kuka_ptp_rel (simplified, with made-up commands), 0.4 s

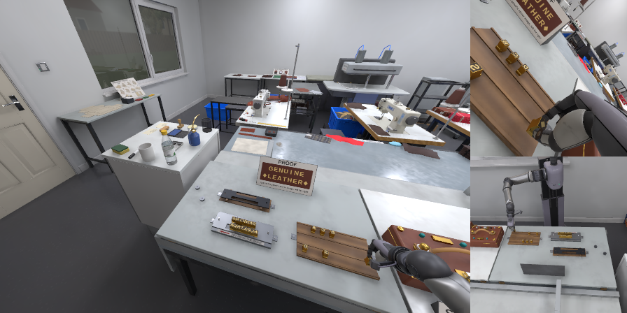R joints 116 107 50 106 -119 -44 29, 404 -465 65, 0 0 -100, 95 -30 0, 5, tips 13 27 104, 14 50 106, 6 37 55, -8 34 49. Torso joints 811. Base. Camera 138 -4 672, 83 0 -56, 0 -100 0

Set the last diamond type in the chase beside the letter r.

PTP_REL {A1 0.49, A2 -14.70, A3 -5.55, A4 10.34, A5 -11.81, A6 -6.10, A7 28.92}
GRIP(0.0)
SET_middle({middle_x 0.0, middle_y 0.0, middle_z -0.9})
SET_ring({ring_x 0.0, ring_y 1.0, ring_z -1.2})
